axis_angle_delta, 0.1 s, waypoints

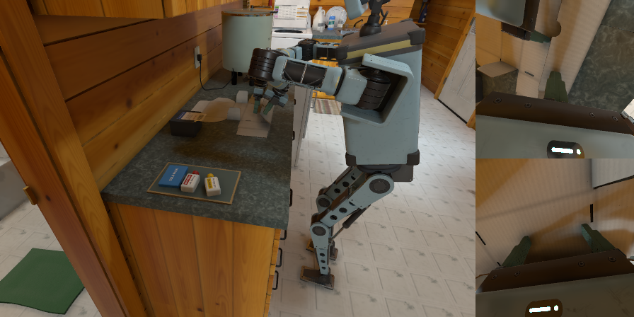R 519 -119 15, 9 2 -100, 22 -98 0, 100. L 437 -21 43, 44 -4 -90, -87 -27 -42, 0. Base. Camera 96 1128 564, 32 -76 -56, -92 -40 1

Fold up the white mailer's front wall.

right position: -0.2 -0.2 -1.4; rotation: -0.40 0.60 0.69 1.1; gripper: 10.0
left position: -1.6 -0.3 1.6; rotation: -0.12 0.04 0.99 0.2
base: 0.0 0.0 0.0
